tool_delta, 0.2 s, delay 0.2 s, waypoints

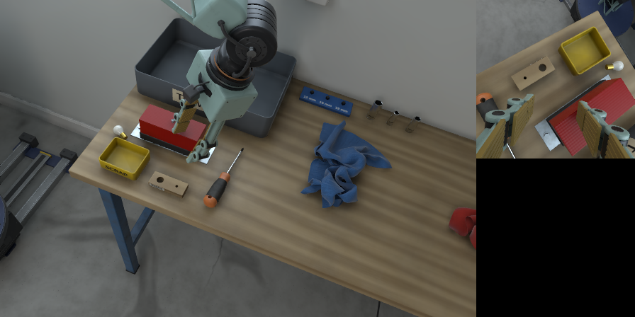R -29 719 548, -30 95 3, -47 -18 86, 72. Camera 825, 10 81 57, 99 -12 0

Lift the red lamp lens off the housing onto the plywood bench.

R504529498539507424500
